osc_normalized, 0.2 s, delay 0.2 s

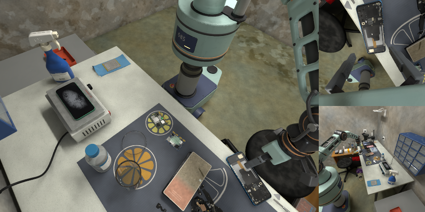R 467 589 99, 1 0 -100, 94 -33 1, 80. Camera 805 465 579, -40 -37 -84, -74 66 7

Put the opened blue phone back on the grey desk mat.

[-0.017, -0.016, 0.043, 0.000, 0.000, 0.000, -1.00]
